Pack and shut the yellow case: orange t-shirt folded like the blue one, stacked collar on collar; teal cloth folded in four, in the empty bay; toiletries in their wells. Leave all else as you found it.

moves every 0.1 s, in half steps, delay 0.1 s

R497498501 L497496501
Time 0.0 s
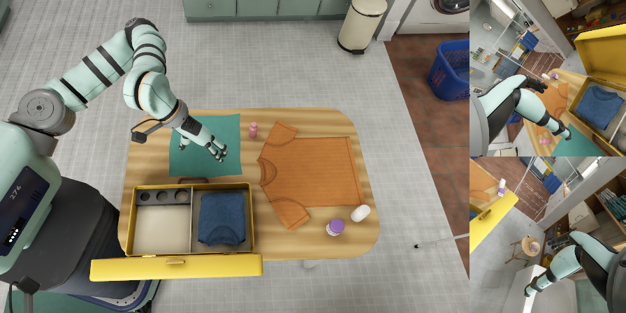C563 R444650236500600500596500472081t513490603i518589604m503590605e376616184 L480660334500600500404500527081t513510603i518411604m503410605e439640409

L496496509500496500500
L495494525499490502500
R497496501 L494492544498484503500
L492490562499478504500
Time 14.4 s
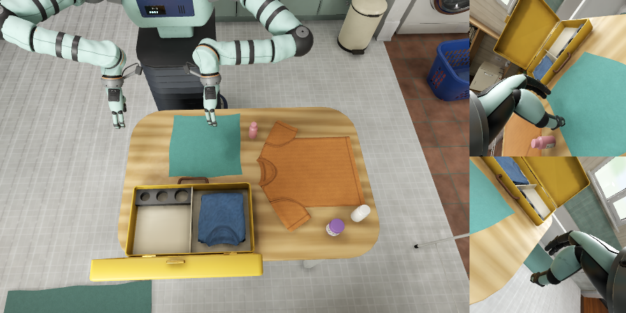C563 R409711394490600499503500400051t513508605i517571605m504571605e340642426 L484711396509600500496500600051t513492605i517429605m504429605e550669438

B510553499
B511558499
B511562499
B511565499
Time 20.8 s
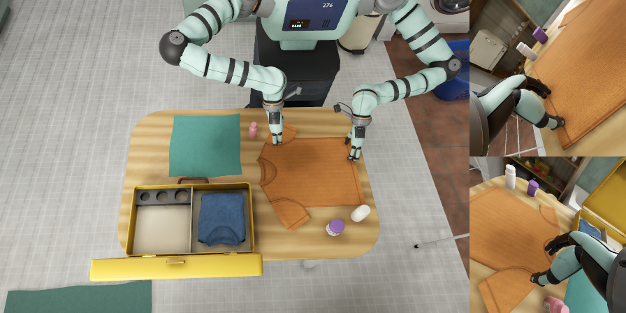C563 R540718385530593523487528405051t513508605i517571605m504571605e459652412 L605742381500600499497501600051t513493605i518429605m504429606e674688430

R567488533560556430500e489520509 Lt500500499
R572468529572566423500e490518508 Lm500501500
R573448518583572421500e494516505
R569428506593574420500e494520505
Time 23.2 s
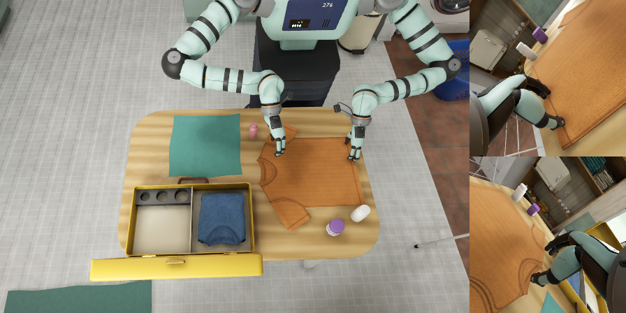C563 R534719373500599486519486403051t513507605i517571605m504571605e456672417 L604742381500600500497500600051t512492605i517429605m503429605e674688430

R487510523517520500500
R493504514512514501500
R496500507506506499500
hold
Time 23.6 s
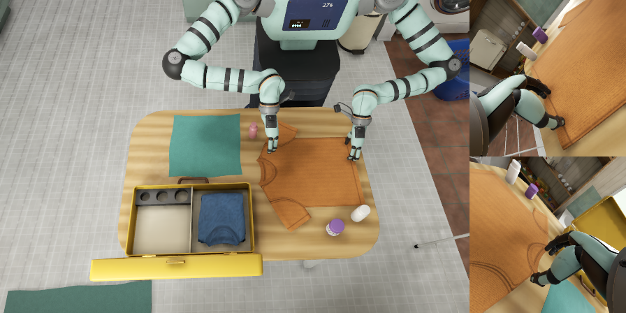C563 R531722378500600500503500400051t513507605i517571605m504571605e456672417 L605742381500600500497500600051t513492605i518429605m504429605e674688430

hold
hold
R502522501 Li499500500
R502546501 Lm499500501
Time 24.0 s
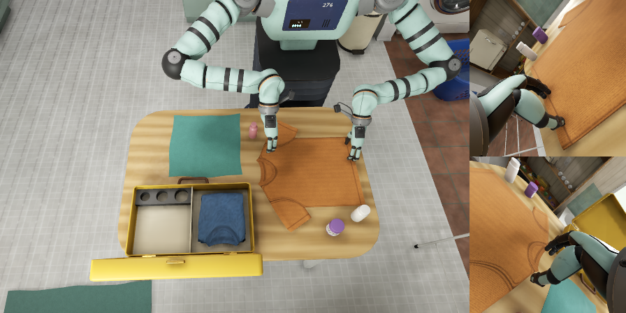C563 R530722378500600500503500400051t513507605i517571605m504571605e456672417 L605742381500600500497500600051t513492605i518429605m504429605e674688430

R501552503
R501552503
R501552503
R502548501
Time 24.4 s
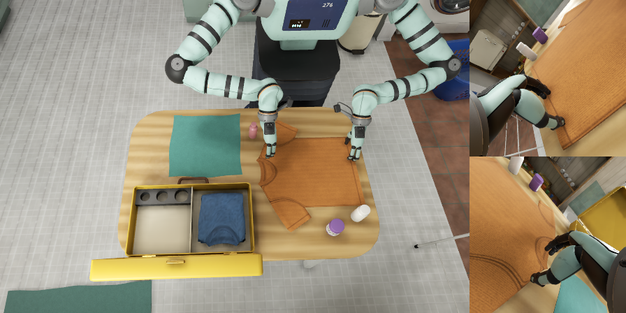C563 R531735378500600500503500400051t513507605i517571605m504571605e458681420 L604742381500600499497501600051t513492605i517429605m503429605e674688430

R502532501
R501512503 Lt500501500i501500500m501500500
R501504503
R500502500
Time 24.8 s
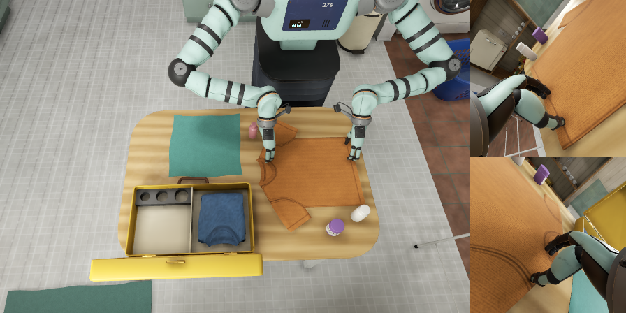C563 R531742378500600500503500400051t513507605i517571605m504571605e458684420 L604742381500600499497501600051t513492605i517429605m503429605e674688430

R500502500
R501502503
R501502503
hold
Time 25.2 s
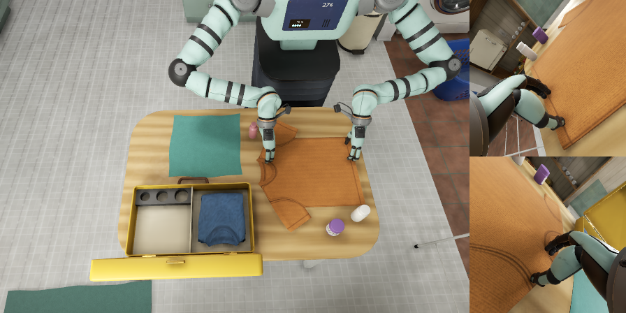C563 R531742378500600500503500400051t513507605i517571605m504571605e458685421 L605742381500600499497501600051t513493604i518429605m504429605e674688430

hold
Rt500504500i500497500m500499500 Lt500495500i500503500m500502500
Rt501516499i500490500m500495500 Lt501485498i499510499m500505499
Rt502527495i500483498m500491499 Lt501475496i499517498m500509499
Rt502527494i500482497m500490499 L500502500t501476495i499516498m500510499
Rt501517495i500486497m500490499 Lt501485497m500509499
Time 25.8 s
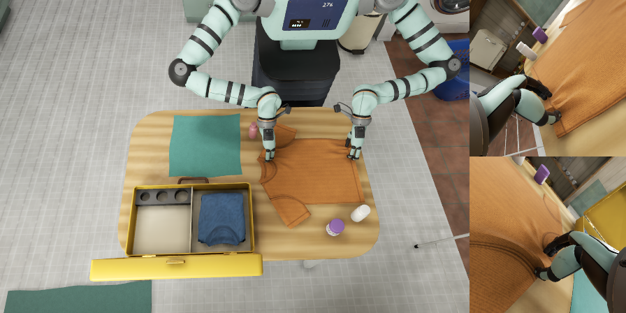C563 R531742378500600500503500400025t514525603i517560605m504564604e458685421 L605742381500600500497500600026t514476603i517440604m504435604e674688430

Rt500504500i500493499 Lt500497500m500506500
Rt499497502i500498501 Lt500502501i500502500
Rt499492503i500503501m500501501 Lt499507502i501498501m500500501
Rt499486503i500509502m500505502 Lt499512503i501492502m500495502
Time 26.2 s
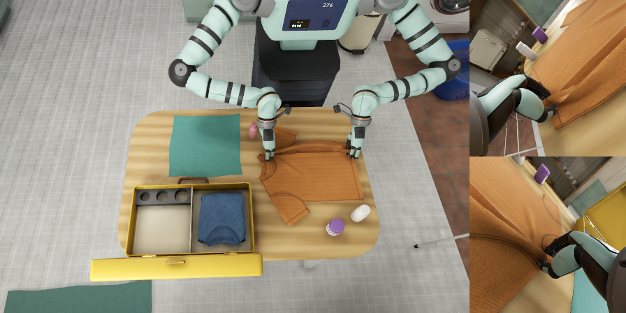C563 R531743378500600500503500400009t514532601i517552603m504557603e458685421 L604743381500600500497500600012t514469601i517447603m504443604e674688430

Rt499483503i500512502m500508502 Lt499516503i501489502m500493502
Rt499485502i500512502 Lt499514502i500489501m500493501
Rt499488501i500510501m500507501 Lt500512501i500491501m500494501
Rt500492500i501508500m500505501 Lt500509500i500494500m500495500
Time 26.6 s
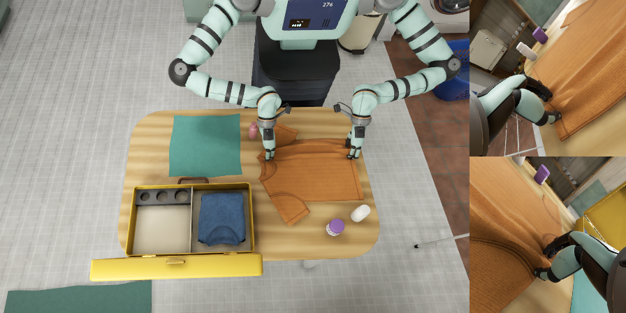C563 R531742379500600500503500400034t513516604i517562605m504563605e458685421 L604742381500600499497501600034t513483604i518437605m504437605e674688430

Rt500494500i501507500 Lt500507500i500496500
Rt500501500i500501500m500499500 Lt500501500i500501500m500501500
Rt501513499i500494500m500498500 Lt501489499i500506499m500503500
Rt502526495i499484498m500493499 Lt502475495i500515498m500507499
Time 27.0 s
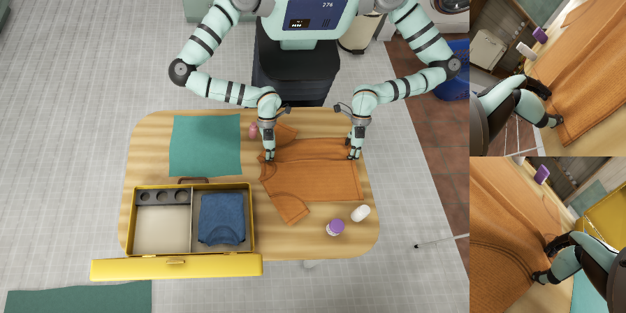C563 R531742378500600500503500400041t512511604i518566605m504565605e458685421 L604742381500600500497500600041t513488604i518434605m504435605e674688430

Rt504537487i499477494m500489497 Lt503463488i499522494m500511497
Rt503531487i499478493m500488497 Lt504466485i499522493m500513497
Rt501514494i500489496 Lt502481492i499514495
Rt500505499i500493498m500497500 Lt501491497i500509498m500505500
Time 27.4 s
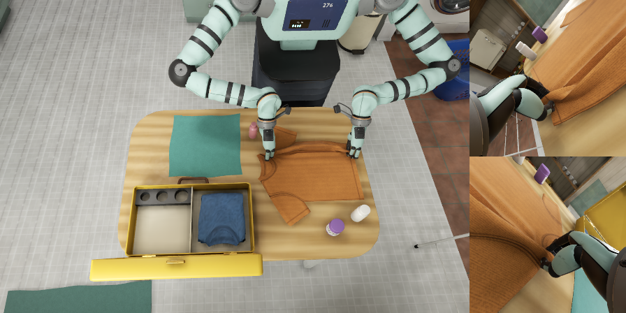C563 R531743378500600500503500400002t514538599i517551603m504554602e458685421 L605743381500600500497500600001t514461598i517449602m504446602e674688430

Rt500500501i501496499m500500501 Lt500497500i500506499m500501500
Rt499490504i501502501m500503502 Lt499509503i501499501m500498501
Rt499483505i501507502m500505502 Lt499517505i501493502m500495502
Rt499483504i500508502m500505502 Lt499519505i501492502m500495502
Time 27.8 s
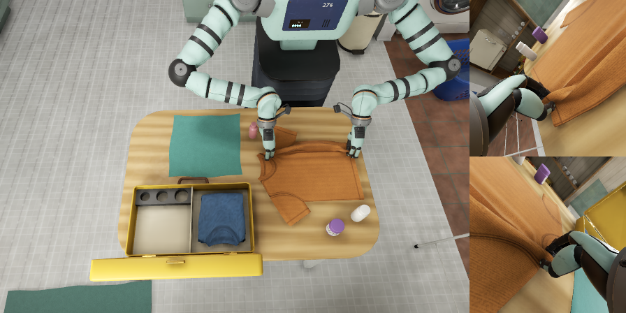C563 R531743378500600500503500400007t514534601i518551603m504554603e458685421 L605743381500600500497500600005t514465601i517449604m504446603e674688430

Ri500508502m500505502 Lt499516503i500491502m500495502
Rt499493501i500507502m500504502 Lt499512501i500493501m500496501
Lt499509501m500497502
Rt500500501i500501501m500500501 Lt500501501i500501501m500501501
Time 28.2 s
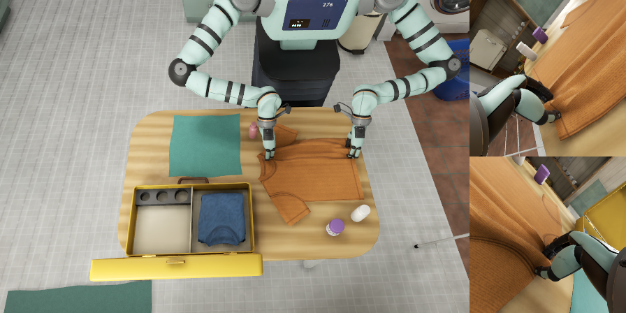C563 R531742379500600500503500400026t513520604i518558605m504558605e458685421 L605742381500600500497500600028t512482604i518441605m504441605e674688430

Rt500508499i500497499m500499500 Lt501488498i500506499m500502499
Rt501514497i500493498m500497499 Lt502475493i499514496m500506497
Rt501517495i500491497m500495498 Lt503468488i499519493m500509496
Rt501509497i500495498m500497499 Lt502481493i500511496m500506498
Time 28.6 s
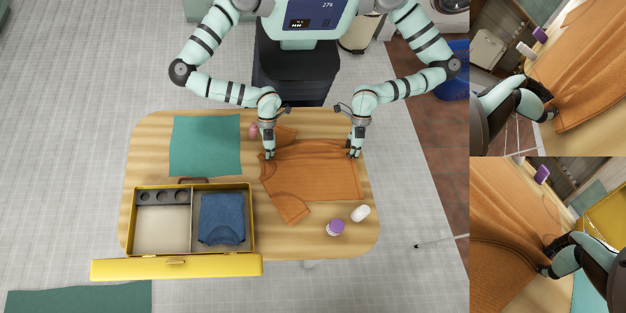C563 R531742378500600500503500400011t513531602i518552604m504555604e458685421 L605743381500600500497500600003t514464600i517451603m504447603e674688430

Rt500502500i500499500m500499500 Lt501495498i500504499m500502500
Rt500496502i500502501m500501501 Lt500499500i500501500m500500501
Rt500498501i500501501 Lt500500501m500500501
Rt501506498i500495499m500498500 Lt500501501i500501500
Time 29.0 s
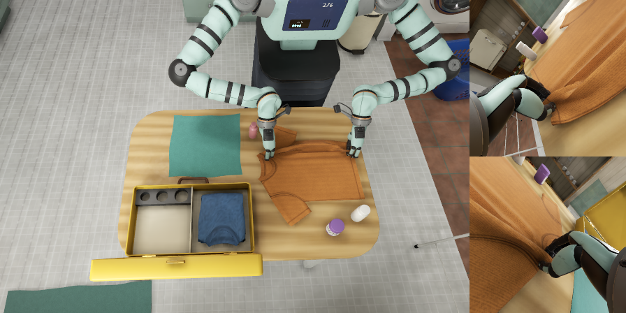C563 R531742378500600500503500400009t513532603i518551604m504554604e458685421 L605743381500600500497500600003t514464601i517450603m504448603e674688430

Rt501512495i500491497m500495499 Lt500499500i500502500
Rt502520490i499486494m500492497 Lt501492497i500507498m500503499
Rt503523488i499484493m500491497 Lt502486494i500510497m500505499
Rt503526485i499482492m500491497 Lt503476487i499517492m500509497
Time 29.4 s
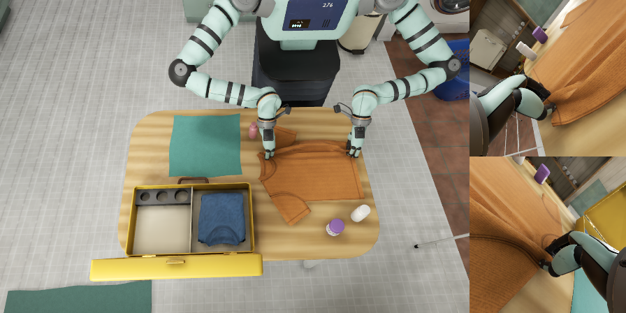C563 R531743378500600500503500400002t514535601i517548603m504550603e458685421 L605743381500600500497500600002t514464601i517451604m504449603e674688430

Rt504527484i499481491 Lt504474484i499519490m500510496
Rt504528483i499479490m501490496 Lt503473484i497520490m501510496
Li494518491m501509496
Ri498478489m500490495 Li497520490
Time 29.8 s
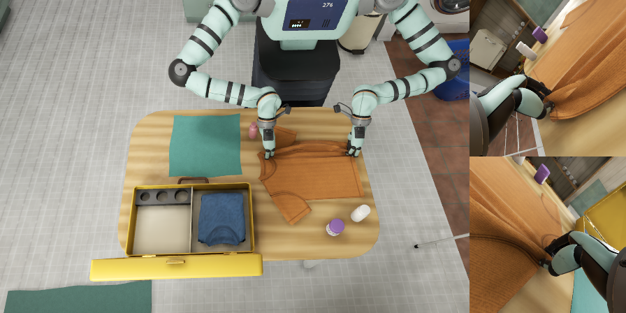C563 R531742378500600500503500400001t514536602i518549604m504550604e458685421 L605743381500600500497500600000t512460600i519452604m503452603e674688430

Rt504529482m500489495 Lt505475484i497521489m500510496
Li497522489
Ri499477489 Lt506475484i498522489
hold
Li497522489
Rt504530481i499477488m500489495 Lm502510495
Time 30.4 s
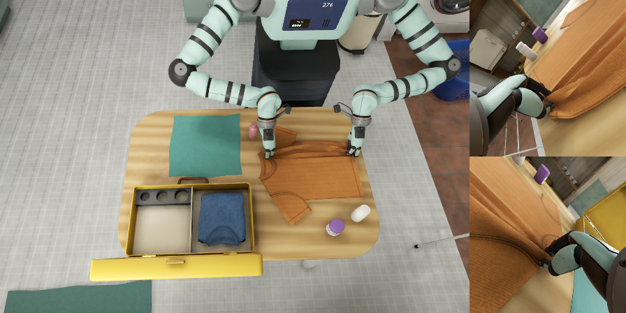C563 R531742378500600500503500400000t514536602i517548605m504548604e458685421 L604742381500600500497500600000t511460601i519452604m502452604e674688430

Lt506474483
Rt504531481 Li497522488
Ri499477488
hold
Rm501490495
R498494499i499476487 L500494500
R499488497 L499488497
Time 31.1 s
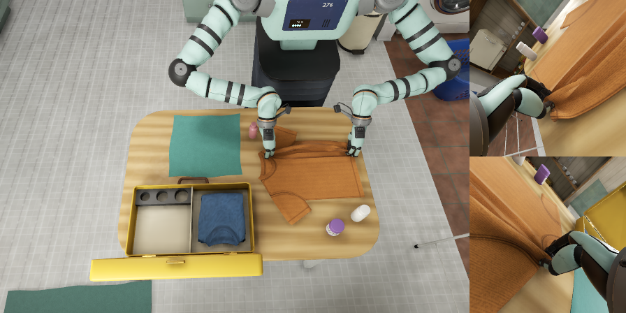C563 R531742378500600500503500400000t514536602i517548605m503547604e458685421 L605742381500600500497500600000t512460601i519452604m504452604e674688430

R500480493 L499480494m500511495
R500474490 L500472493
R501470488 L501468488
R500468486 L501468484
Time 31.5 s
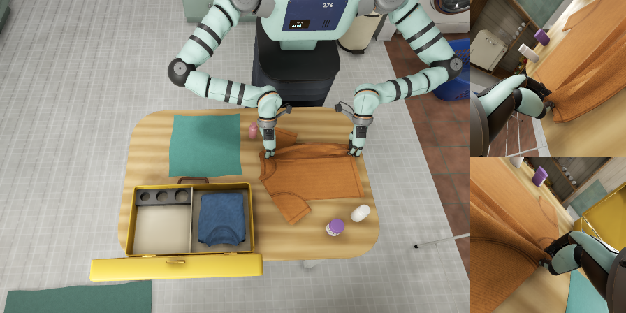C563 R531739377500600500503500400000t514536602i517549605m503546603e458683420 L605739379500600500497500600000t512460601i519452604m503452604e674686429

R500468483 L501468481t506473483e498476484
R499470480t504531480 L501470481
R501470477 L500472478i497523488
R501472477 L500472476
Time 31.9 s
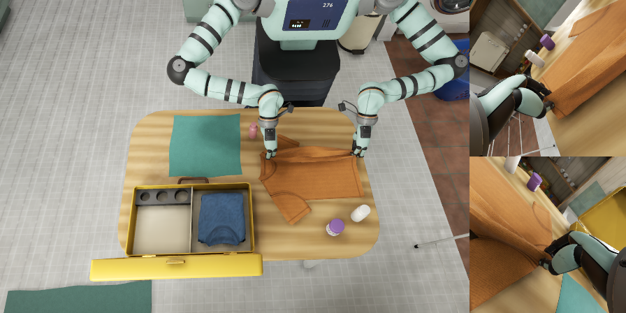C563 R531733372500600500503500400000t514536602i517549605m503546603e459679418 L605732375500600500497500600000t512460601i519452604m503452604e674682426

R500474476 L501474474
R501478477 L501478477t506473482
R501482481 L500482483m501511494
R501488488 L501488488
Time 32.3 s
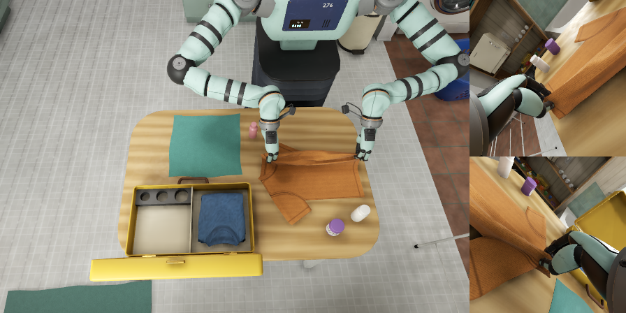C563 R531727367500600500503500400000t514536602i517549605m503546603e460676415 L605727369500600500497500600000t511460601i518452605m503452604e673679424

R501492496 L499492494
R500496500 L500496500i498524487
Lm503511495
hold
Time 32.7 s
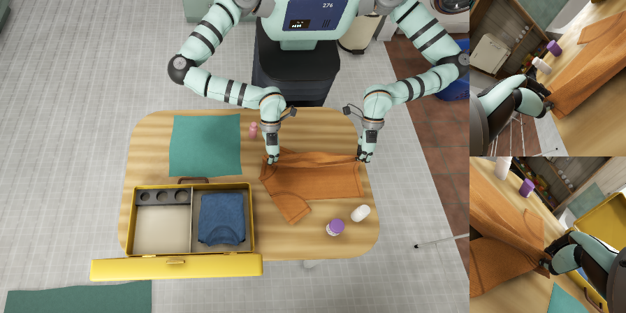C563 R531726365500600500503500400000t514536602i517549605m503546603e460675415 L605726367500600500497500600000t511460601i518452605m501453604e672678423

hold
Lm500512494
hold
hold
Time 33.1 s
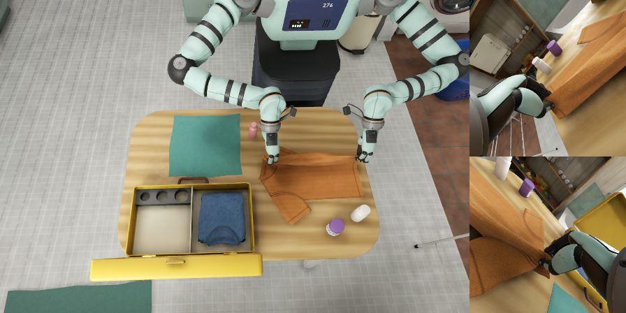C563 R531726365500600500503500400000t514536602i517549605m503546603e460675415 L605726367500600500497500600000t511460601i518452605m504452605e672678423

Lt507472482
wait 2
R499492497 L499492497
R500486490 L501486491
R500480486 L500480486
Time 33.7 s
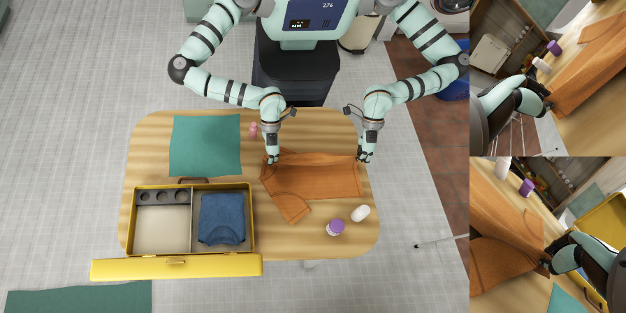C563 R531726364500600500503500400000t514536602i517549605m503546603e460675415 L605726367500600500497500600000t511460601i518452605m502452605e672678423

R500476483 L501476481
R500472478 L500470478
R500468476 L501468477
R500468476 L501468477
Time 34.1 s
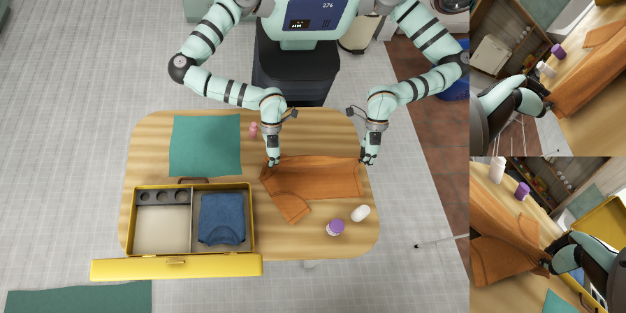C563 R531721360500600500503500400000t514536602i518549605m503546603e461672413 L605721362500600500497500600000t511460601i518452605m502452605e671675421

R500468476 L502468475
R500468476 L502468475
R500468476 L501468477
R500470478 L500472478
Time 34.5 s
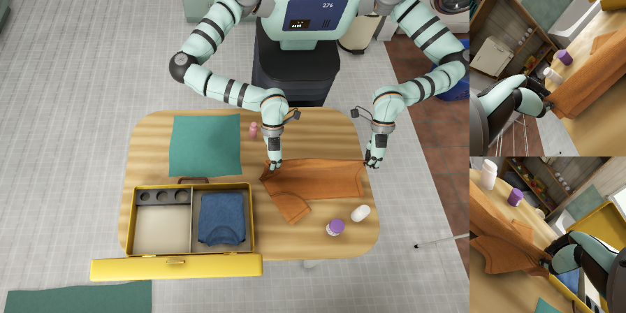C563 R531715354500600500503500400000t514536602i518549605m503546603e463669411 L606715356500600500497500600000t511460601i518452605m502452605e670672419

R501472481 L502474479
R500478486 L501478484
R500484490 L501482491
R501490496 L499490497
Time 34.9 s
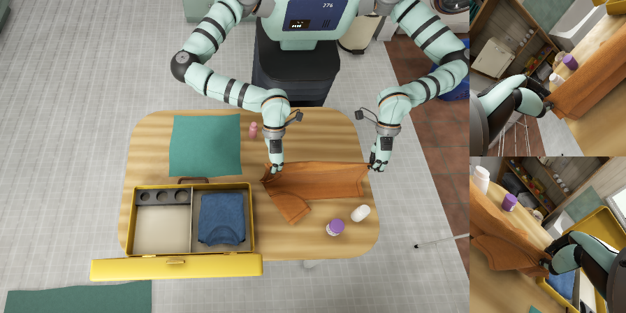C563 R531710349500600500503500400000t514536602i518549605m503546603e465666409 L606710351500600500497500600000t511460601i518452605m502452605e668669417

hold
hold
hold
hold
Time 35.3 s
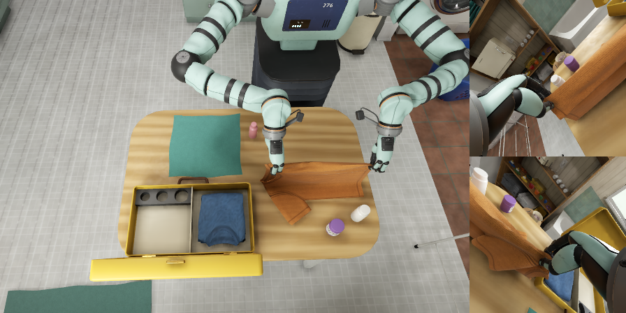C563 R531709348500600500503500400000t514536602i518549605m503546603e465666409 L606709351500600500497500600000t511460601i518452605m502452605e668669416

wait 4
R500498507499500502500 L502498508
R500502514496500502500 L500502514497500501500
R500504522495500504500 L500506522496500499500
R501506527495500504500 L499506526494500498500
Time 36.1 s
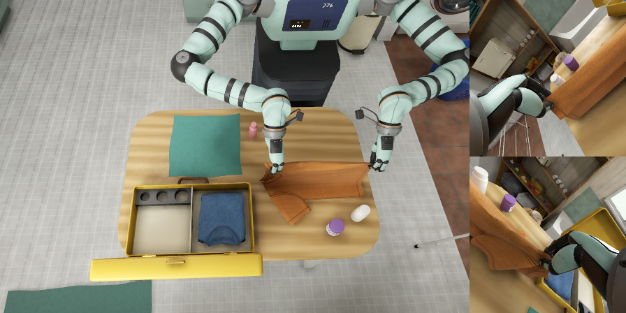C563 R531709349499600499503499400000t514536602i518549605m503546603e465666409 L606709352499600499497501600000t511460601i518452605m502452605e668669417

R500510529492500504500 L498508528493500500500
R500514529491500506500 L500514529493500500500
R500516529492500504500 L500516529493500500500
R500518529494500501500e494508505 L500516529493500500500
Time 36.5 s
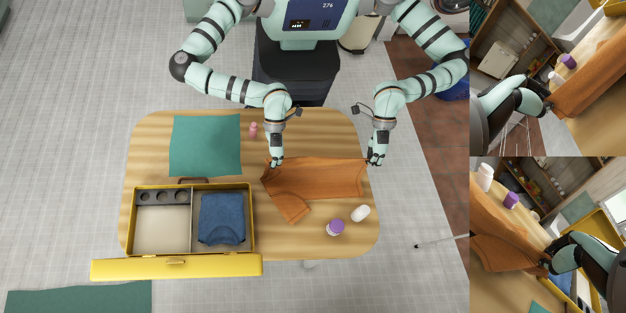C563 R531712355496600493503493400000t514537602i518549605m503546603e463668411 L606712357500600494497506600000t511460601i518452605m502452605e671671420

R498520528494500501500 L499518526493500500500
R499520526494500501500 L499522526493500500500
R500520524494500498500 L498522525493500500500
R500524524494500498500 L498522525494500498500
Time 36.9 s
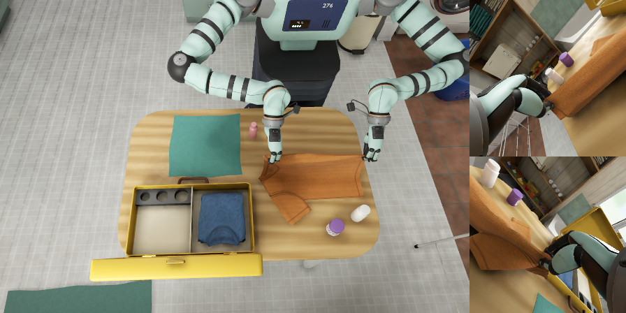C563 R531718361495599488503488401000t514537602i518549605m503546603e461672413 L606718364500599487497513599000t511460601i518452605m502452605e674677424

R500524524493500500500 L499524526496500499500
R499522526493500500500 L500522524494502501500e505514513
R499522526494500501500 L500522524493500500500i498525487e505514513
R499522523494500501500 L498522525493500500500
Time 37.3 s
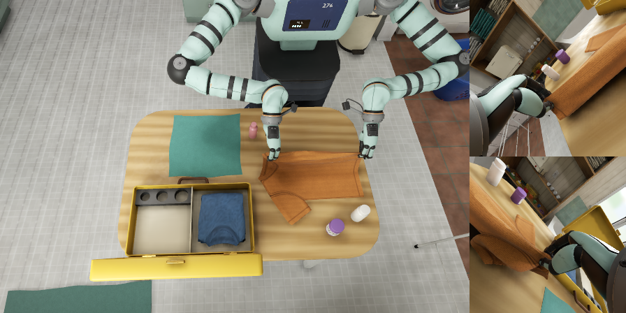C563 R531723365496598483503483401000t514537602i518549605m503546603e460676415 L605723368500599483497517599000t511460601i518452605m502452605e675679426

R499522523494500498500 L499522523494500501500
R499522523494500498500 L499522523496500499500m502513493
R500522524494500501500 L499522523494500498500
R499522523494500501500 L500522524493500500500
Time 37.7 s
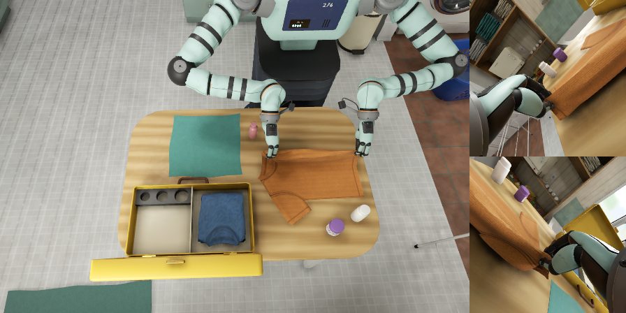C563 R531729371496597478503478402000t514537602i518549605m503546603e459682419 L605729373501598478497522598000t511460601i518452605m503452605e675685430

R499522523494500501500 L500522524494500501500
R499522526496500499500 L500522524496500499500
R499522526 L500522524
R499520523 L498522525
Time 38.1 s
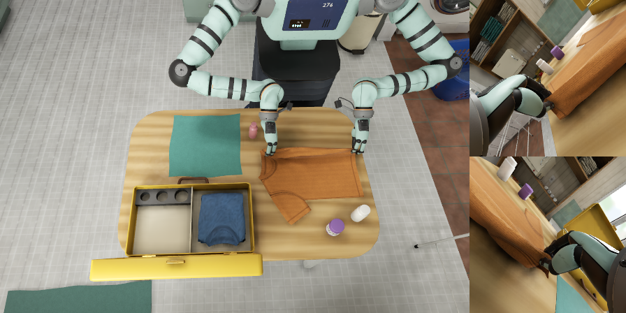C563 R530734375495597475503475403000t514537602i518549605m503546603e458686421 L605734378500597474497526597000t511460601i518452605m504452605e676689433

R500518522e501510506 L497518522
R501516520e502508504 L499516519
R499512516e501510506 L500512517
R498508513e499508504 L501508513
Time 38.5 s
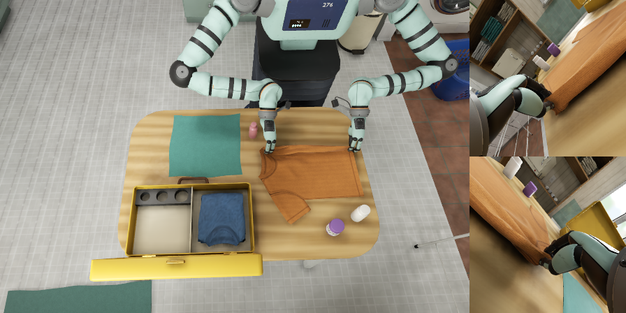C563 R530738380496597474503475403000t514537602i518549605m503546603e458689423 L605739382501597474497526597000t511460601i518452605m504452605e676692436

R500502507e502504501 L500502507
Re501500498
hold
hold
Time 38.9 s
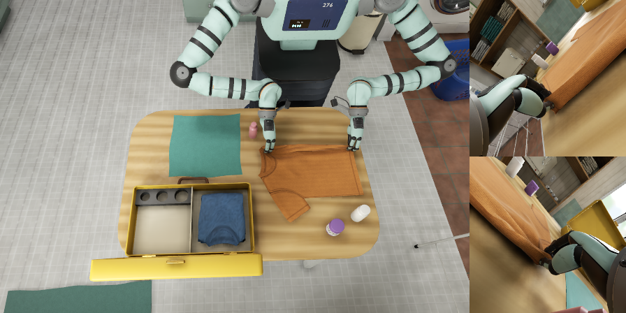C563 R530740381496597475503475403000t514537602i518549605m503546603e458690424 L605740384501597474497526597000t511460601i518452605m504452605e676693437

Rt504530481
R501498503t502522488i499481491m501494497 Lt505480489i498519491m500510495
R501496506t500503498i500495497m501503500 L499496504t503500499i499504497m500500498
R500496507t498493502i500501500m500505502 L500496507t502509503i499499500m500499500
R500496507t498484502i500508500m500511502 L500496507t502517503i499492500m500492500e501494498
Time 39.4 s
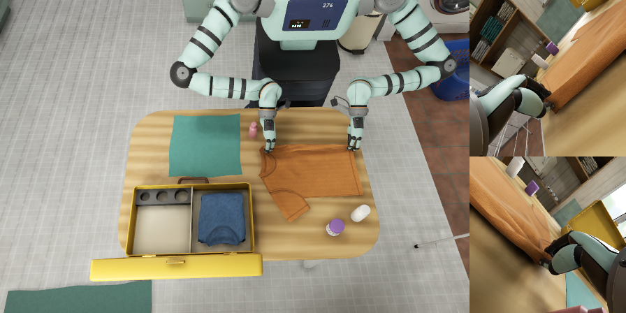C563 R531740382496597475503475403000t514536602i518549605m504547603e458690424 L605740384501597474498526597000t511461602i518452605m503451605e676693437

R499494509t498488502i500504501m500507502 L499494509t502514503i499496501m500497501
R499494509t499488501i500508501m500508501 L499494509t501514501i500491500m500492500
R499496509t500497500i500502500m500502500 L499496509t500503500i500498500m500499500
R500496507t500494500i500506500m500506500 L500496507t500505500i500494500m500494500
